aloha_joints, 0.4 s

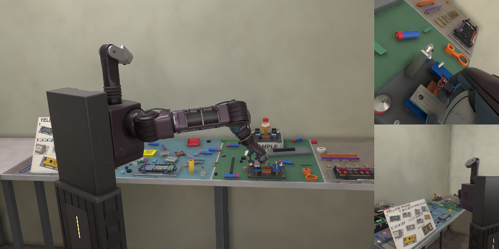R joints 99 47 -122 89 63 -69 112, 561 -304 48, 0 12 -99, 51 -85 -10, 11, tips 14 23 91, 14 56 91, 5 38 53, -8 34 48, -18 34 44. Torso joints 615. Base. Camera -807 -1115 669, 72 64 -26, 65 -76 -5
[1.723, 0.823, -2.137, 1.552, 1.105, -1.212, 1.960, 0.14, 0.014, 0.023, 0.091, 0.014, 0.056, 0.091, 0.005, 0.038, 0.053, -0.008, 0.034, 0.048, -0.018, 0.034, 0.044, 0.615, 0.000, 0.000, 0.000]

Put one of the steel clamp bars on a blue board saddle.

[1.713, 0.818, -2.136, 1.544, 1.100, -1.206, 1.963, 0.00, 0.015, 0.033, 0.086, 0.017, 0.046, 0.087, 0.005, 0.037, 0.053, -0.008, 0.034, 0.048, -0.017, 0.033, 0.044, 0.615, 0.000, 0.000, 0.000]
